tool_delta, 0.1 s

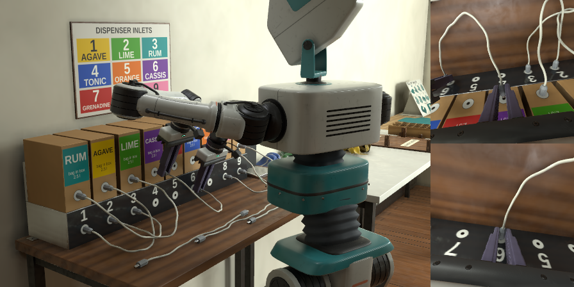R -63 548 1837, -34 91 24, -59 -1 -81, 16. L -169 442 1668, -34 91 25, -59 0 -81, 16. Base. Camera 1451, 0 21 98, 100 1 0

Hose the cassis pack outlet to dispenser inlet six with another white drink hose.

R492499502500499500484 L500500501500500500484 B500500500
